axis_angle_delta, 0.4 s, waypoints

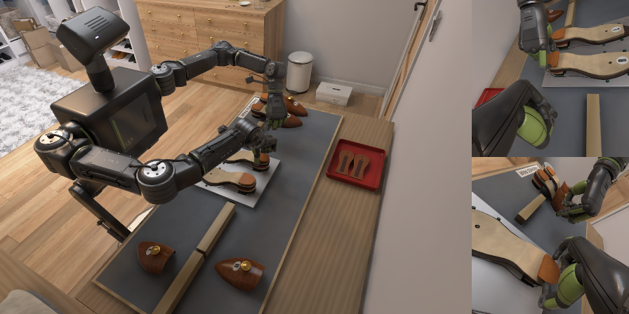R 470 197 73, 11 -1 -99, -1 100 -1, 30, tips 16 17 108, 16 78 109, 7 45 63, -10 43 56, -22 42 51. L 430 354 89, -14 1 -99, -56 82 9, 0, tips 21 -44 81, 17 -47 124, 6 -43 74, -10 -40 67, -22 -39 60. Base. Camera 757 -474 775, -37 62 -69, 88 47 -5

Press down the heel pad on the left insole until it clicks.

right position: 0.8 -3.0 2.5; rotation: -0.48 0.87 -0.04 0.6; gripper: 3.1; thumb: 0.0 -0.2 0.1; index: 0.0 0.1 0.0; middle: 0.0 -0.1 0.8; ring: 0.0 0.0 0.5; little: 0.1 -0.3 0.4
left position: 1.2 -4.0 1.1; rotation: -0.07 -0.26 -0.96 9.4; thumb: 0.0 0.0 0.0; index: 0.0 -0.1 0.1; middle: 0.0 -0.1 0.1; ring: 0.0 0.0 0.0; little: 0.0 0.1 0.0
base: 0.0 0.0 0.0
